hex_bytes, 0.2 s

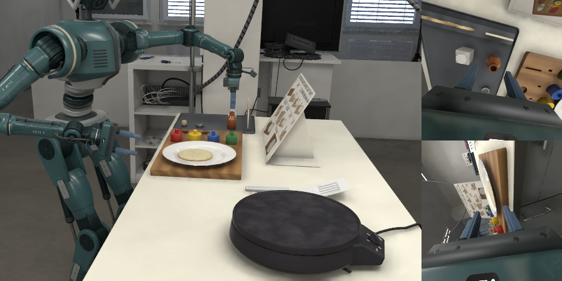R -246 511 1529, 96 24 13, -23 97 -3, 50. L 109 466 1990, 0 100 0, -8 1 -100, 58. Base. Camera 1432, 1 30 95, 100 -3 0

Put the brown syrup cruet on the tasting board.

8008008008008008008BD7EB83D8CD80080080078E800800800
